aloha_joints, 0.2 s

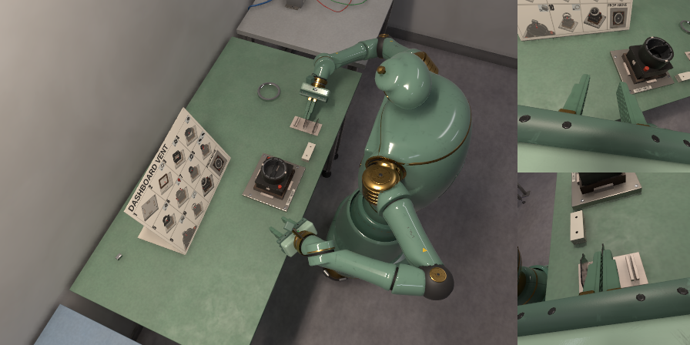R joints 51 51 -53 119 -100 65 -60, 414 -79 65, 0 82 -57, 100 0 0, 1. L joints 88 135 -83 135 -60 43 -56, 320 439 188, 74 -35 -57, -42 -91 1, 40. Torso joints 295. Base. Camera 133 892 1406, 23 -43 -87, -91 -40 -4
[1.537, 2.361, -1.455, 2.354, -1.053, 0.752, -0.981, 0.36, 0.885, 0.895, -0.918, 2.077, -1.744, 1.141, -1.051, 0.01, 0.295, 0.000, 0.000, 0.000]

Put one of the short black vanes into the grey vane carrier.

[1.537, 2.361, -1.455, 2.354, -1.053, 0.752, -0.981, 0.36, 0.923, 0.901, -0.901, 2.101, -1.735, 1.171, -1.016, 0.00, 0.295, 0.000, 0.000, 0.000]
